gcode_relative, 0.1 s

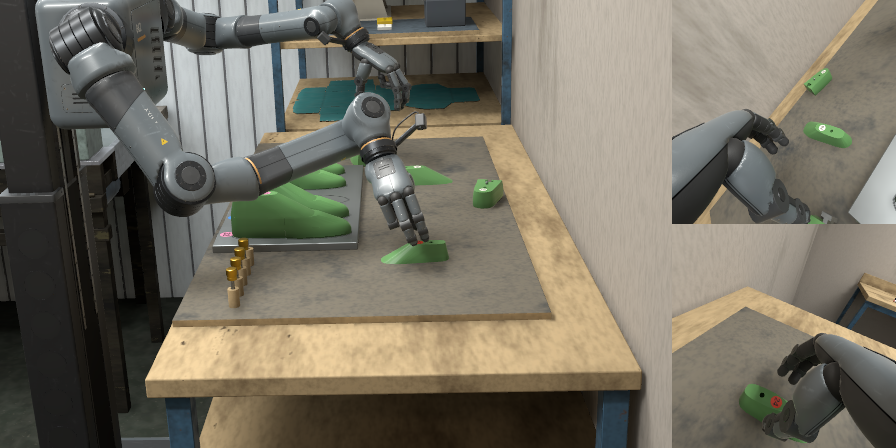R 630 -253 68, 33 0 -94, 4 -100 1, 50, tips 17 13 124, 27 80 125, 6 80 125, -13 40 67. L 560 320 171, 0 -1 -100, -94 35 0, 74, tips 17 -1 123, 28 -92 125, 6 -92 125, -13 -40 66. Base. Camera 610 -1866 634, -7 94 -32, 100 6 -4

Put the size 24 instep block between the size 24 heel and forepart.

T1 G91 G1 X-0.5 Y0.1 Z-8.4 A0.0 B0.0 C0.0 S46.4
T1 M100 (thumb) 0.2 3.5 0.0
T1 M100 (index) 0.1 -2.5 0.0
T1 M100 (middle) 0.0 -2.3 0.1
T2 G91 G1 X0.0 Y0.0 Z0.0 A0.0 B0.0 C0.0 S74.7
